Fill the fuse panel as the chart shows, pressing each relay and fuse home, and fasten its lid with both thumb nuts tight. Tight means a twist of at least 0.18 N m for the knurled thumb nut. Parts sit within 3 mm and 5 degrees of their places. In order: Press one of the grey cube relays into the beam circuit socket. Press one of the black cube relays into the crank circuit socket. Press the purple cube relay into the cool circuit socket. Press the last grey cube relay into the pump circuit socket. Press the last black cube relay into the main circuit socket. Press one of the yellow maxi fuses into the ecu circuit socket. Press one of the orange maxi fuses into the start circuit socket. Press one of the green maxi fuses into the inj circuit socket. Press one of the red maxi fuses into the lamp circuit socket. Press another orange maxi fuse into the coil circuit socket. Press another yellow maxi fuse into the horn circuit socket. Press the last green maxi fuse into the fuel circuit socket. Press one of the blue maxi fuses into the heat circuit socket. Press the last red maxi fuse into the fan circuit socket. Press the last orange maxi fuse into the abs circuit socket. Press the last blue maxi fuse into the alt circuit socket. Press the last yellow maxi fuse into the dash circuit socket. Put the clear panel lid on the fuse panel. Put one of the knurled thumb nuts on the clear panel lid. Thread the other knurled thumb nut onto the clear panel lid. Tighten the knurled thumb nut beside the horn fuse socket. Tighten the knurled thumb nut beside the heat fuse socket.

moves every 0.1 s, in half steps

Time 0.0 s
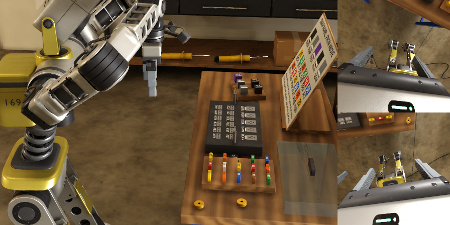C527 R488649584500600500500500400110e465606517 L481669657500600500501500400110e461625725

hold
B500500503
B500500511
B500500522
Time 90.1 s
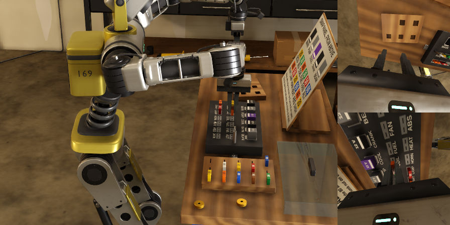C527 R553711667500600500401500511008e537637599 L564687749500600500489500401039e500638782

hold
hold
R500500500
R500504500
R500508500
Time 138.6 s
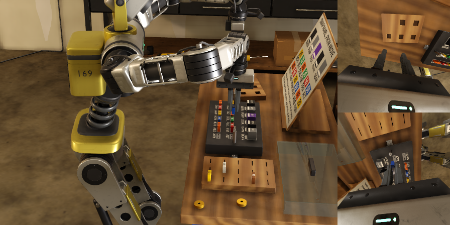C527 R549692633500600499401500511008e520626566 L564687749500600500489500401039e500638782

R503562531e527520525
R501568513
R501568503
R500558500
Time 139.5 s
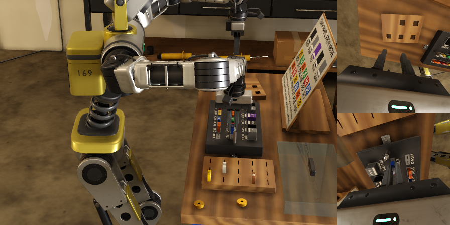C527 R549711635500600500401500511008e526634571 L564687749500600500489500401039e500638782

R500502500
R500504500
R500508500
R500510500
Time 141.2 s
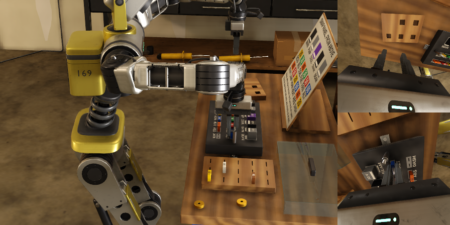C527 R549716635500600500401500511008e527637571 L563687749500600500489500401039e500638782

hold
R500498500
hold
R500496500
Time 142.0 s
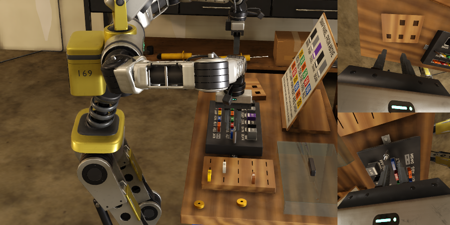C527 R549708635500600500401500511022e526633570 L564687749500600500489500401039e500638782

R488416471
R477434444
R467462416
R457486395499500502500
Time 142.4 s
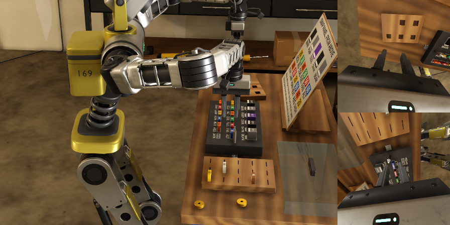C527 R545693624501600500401501511026e515628559 L564687749500600500489500401039e500638782

R454498384
R453502383e393534420
R453502383
R455506387
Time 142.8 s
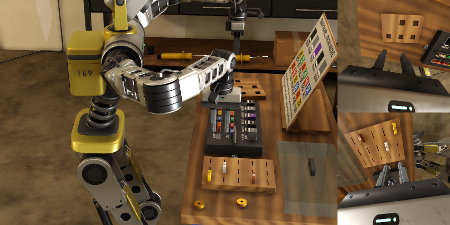C527 R535693600500600501401500511026e492636541 L564687749500600500489500401039e500638782

R461524400
R467544419
R479564448
R490574475
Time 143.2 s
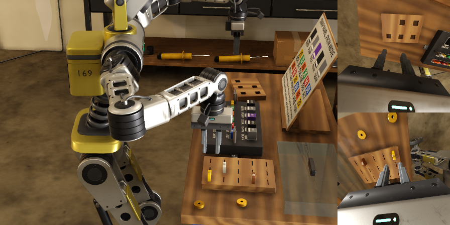C527 R528701582500600501401500511026e474649535 L563687748500600500489500401039e500638782

R498564492
R501544498
R500520500
hold
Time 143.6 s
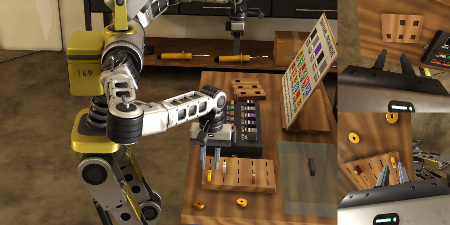C527 R528711581500600500401500511026e473650535 L564687749500600500489500401039e500638782

hold
hold
R500508500
R499516502
R499528502
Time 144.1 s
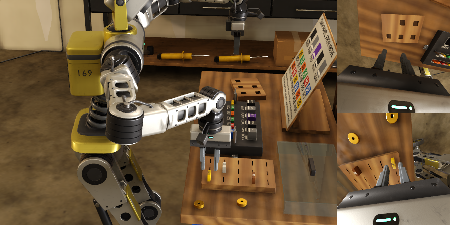C527 R527713581500600500401500511026e473650535 L564687749500600500489500401039e500638782

R502534501
R502530501
R500520500
R498510499
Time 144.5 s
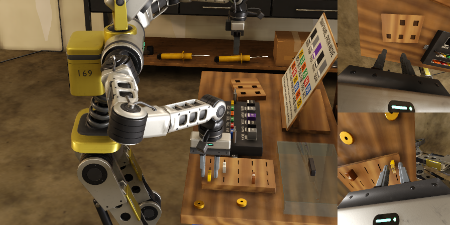C527 R527719582500600500401500511026e475650535 L564687749500600500489500401039e500638782

hold
hold
R500500500500498500474
hold
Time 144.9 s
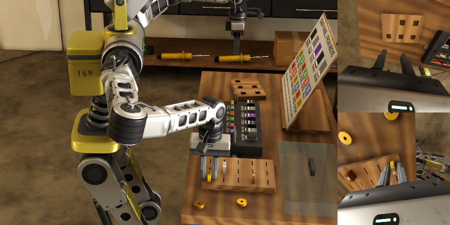C527 R527720582500600500401500510008e474650535 L564687749500600500489500401039e500638782

hold
hold
hold
hold
R500484500
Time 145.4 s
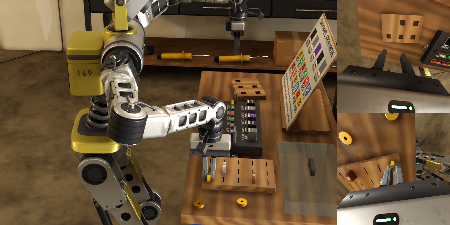C527 R527720582500600500401500510008e474650535 L564687749500600500489500401039e500638782

R502466501
R503440507
R502426518
R510438547
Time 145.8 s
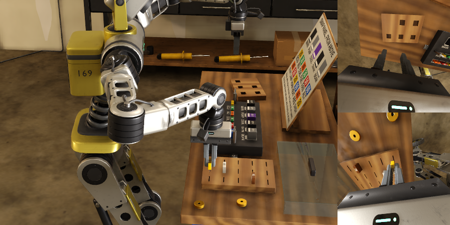C527 R528708583500600500401500510008e474649535 L564687749500600500489500401039e500638782

R516460578
R523482604
R523496618500502500500e622448551
R524500624e624450570
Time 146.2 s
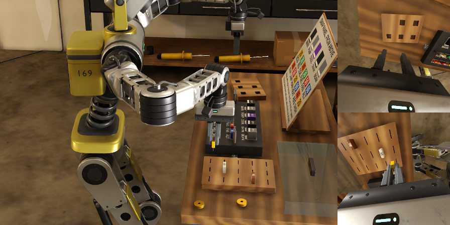C527 R532703604500600499401500511008e496640542 L564687749500600500489500401039e500638782

R526500625e616458581
R525500622503500499500e604470590
R522504612
R518518586
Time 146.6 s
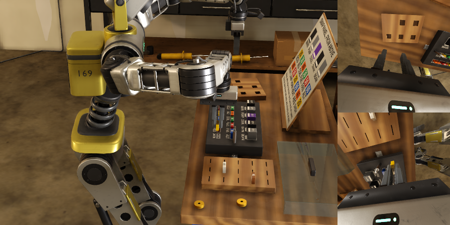C527 R537703629500600499401500511008e519633561 L564687749500600500489500401039e500638782

R512532558
R507536529
R502534508
R501522498
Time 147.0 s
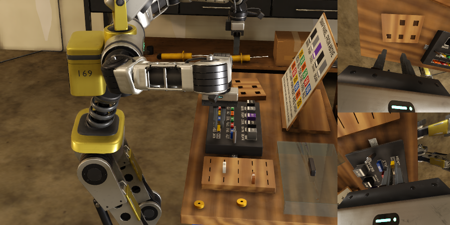C527 R538710637500600500401500511008e525636569 L564687749500600500489500401039e500638782

hold
hold
hold
R500502500
R500504500
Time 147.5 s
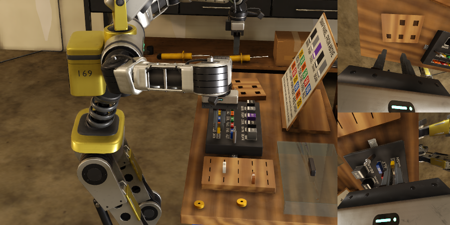C527 R539711637500600500401500511008e525636568 L564687749500600500489500401039e500638782

R499508502
R499510502
R500512500
R501512498
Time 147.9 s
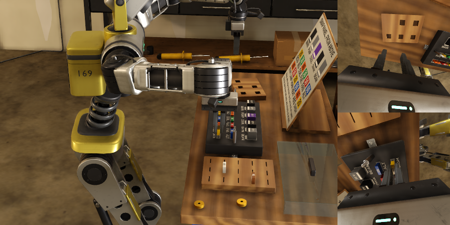C527 R539713637500600500401500511008e526637569 L564687749500600500489500401039e500638782

R500512500
R500514500
R500516500
R501518498
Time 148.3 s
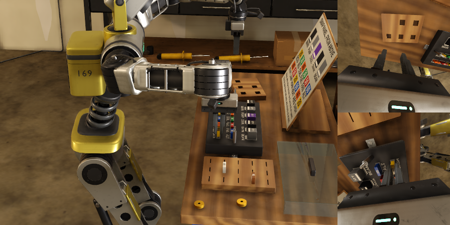C527 R538714637500600500401500511008e526638569 L563687749500600500489500401039e500638782

R501520498
R501524498
R501520498
hold
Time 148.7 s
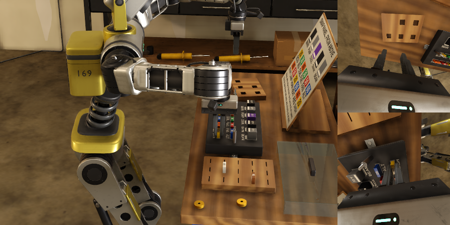C527 R539716637500600500401500511008e526639569 L563687749500600500489500401039e500638782

hold
R501508498
R500500500500500500514
hold
R500498500
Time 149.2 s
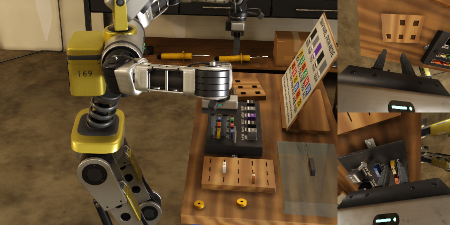C527 R539716637500600500401500511022e526639569 L564687749500600500489500401039e500638782

hold
R501496498
R501484498e497486501
R500466500e494476498
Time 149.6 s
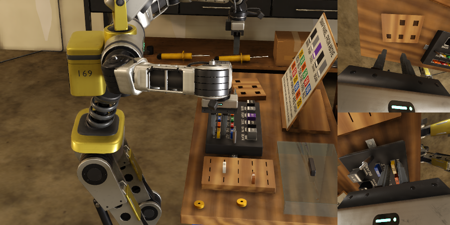C527 R539714637500600500401500511022e526638569 L564687749500600500489500401039e500638782

R501438498e487466494
R510418492499500502514
R529426474
R553450456500500500500
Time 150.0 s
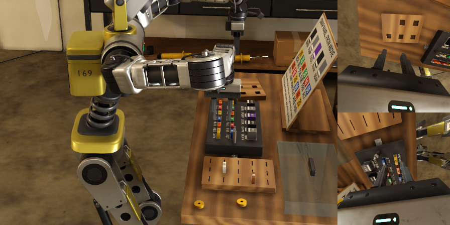C527 R540701635500600500401500511036e522631566 L564687749500600500489500401039e500638782

R575474437
R591492424
R596500417
R596502417
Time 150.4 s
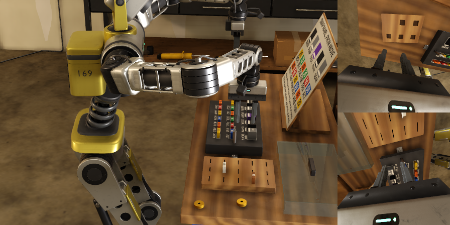C527 R560696619500600500401500511036e518633560 L564687749500600500489500401039e500638782

R597502418e501508498
R598502416e511506509
R598500416e518506519
R597502418
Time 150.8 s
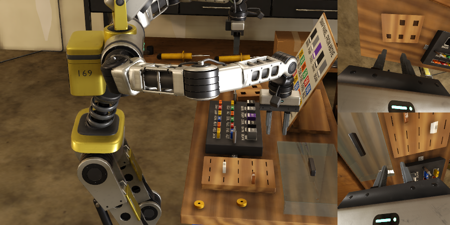C527 R580696601499600501401499511036e520635562 L564687749500600500489500401039e500638782

R594502423
R588504429
R569520442
R550540461
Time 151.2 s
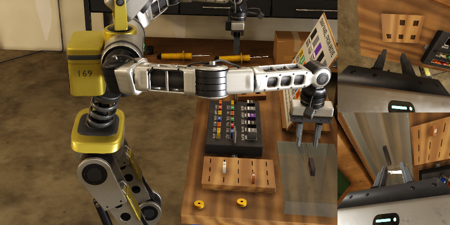C527 R598698586499600501401499511036e528640571 L564687749500600500489500401039e500638782

R528546480
R511540495
R502524501
R501510503
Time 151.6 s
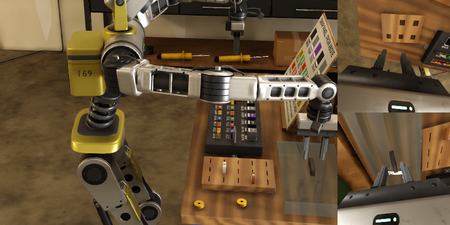C527 R601705583500600500401500511036e530644574 L564687749500600500489500401039e500638782

hold
hold
R500508500
R500516500
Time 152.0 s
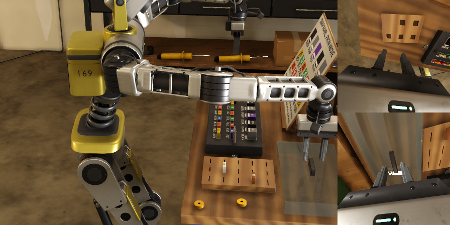C527 R601707583500600500401500511036e530645574 L564687749500600500489500401039e500638782

R498528499
R498534499
R498530499
R500520500
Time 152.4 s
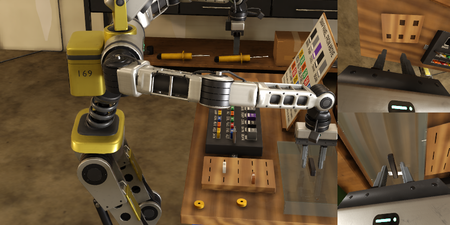C527 R601713583500600500401500511036e530647574 L564687749500600500489500401039e500638782

R502510501
R500504500
hold
R500500500500500500464
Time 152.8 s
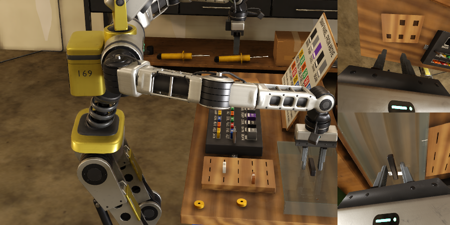C527 R601714583500600500401500511036e530648574 L564687749500600500489500401039e500638782

hold
hold
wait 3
R500484500
R500464500
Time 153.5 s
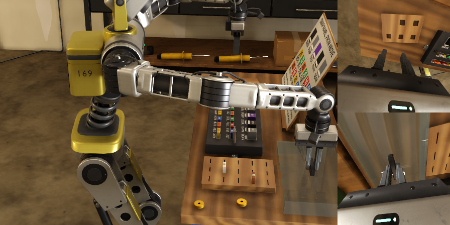C527 R601713583500600500401500511013e530648574 L564687749500600500489500401039e500638782

R500432500
R497406501
R486396503
R473402504
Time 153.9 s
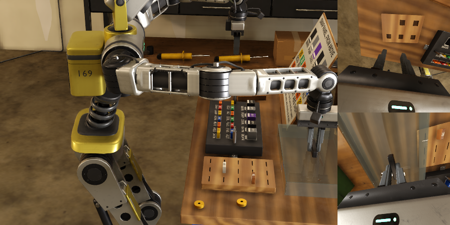C527 R600696583500600500401500511013e529640572 L564687749500600500489500401039e500638782

R455428504
R441456506
R439480513e460482452
R441492524e465486462
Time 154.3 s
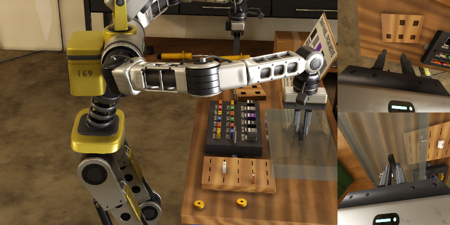C527 R589685585501600500401501511013e520634562 L564687748500600500489500401039e500638782

R440498547e473490472
R438498569e480490482
R443498587
R450498594
